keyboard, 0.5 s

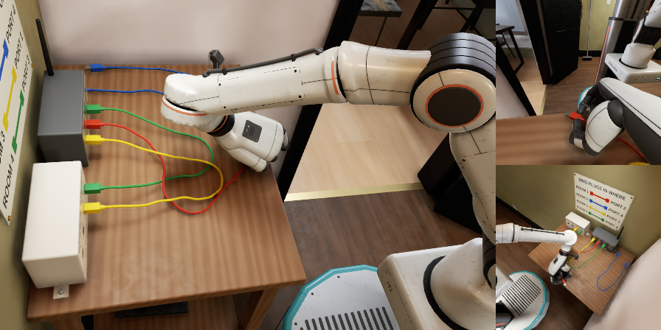R 134 719 668, 8 87 49, 98 3 -22, 1, tips 24 50 153, 26 81 155, 9 62 93, -14 58 82, -31 58 75. Base. Camera 717, 12 76 64, 99 -16 0

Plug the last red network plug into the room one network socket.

> a8 r20 s10 q5 x1 thumb -1 -5 3 index -1 5 4 middle 0 3 -3 ring 0 2 -2 little -1 2 -2
